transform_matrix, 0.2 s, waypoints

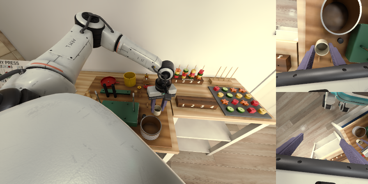R 320 -190 452, 0 0 -100, 0 100 0, 128. L 442 226 71, 0 0 -100, -83 56 0, 47. Base. Head 46 45. Camera 127 59 549, 49 51 -71, 72 -69 0
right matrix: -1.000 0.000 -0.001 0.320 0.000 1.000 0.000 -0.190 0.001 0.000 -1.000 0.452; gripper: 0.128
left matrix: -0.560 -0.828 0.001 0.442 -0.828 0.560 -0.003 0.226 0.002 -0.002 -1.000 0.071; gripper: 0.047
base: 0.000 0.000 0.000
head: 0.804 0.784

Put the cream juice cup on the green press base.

right matrix: -1.000 0.000 0.000 0.320 0.000 1.000 0.000 -0.190 0.000 0.000 -1.000 0.452
left matrix: -0.667 -0.745 0.001 0.430 -0.745 0.667 -0.003 0.223 0.002 -0.002 -1.000 0.108; gripper: 0.041
head: 0.803 0.782
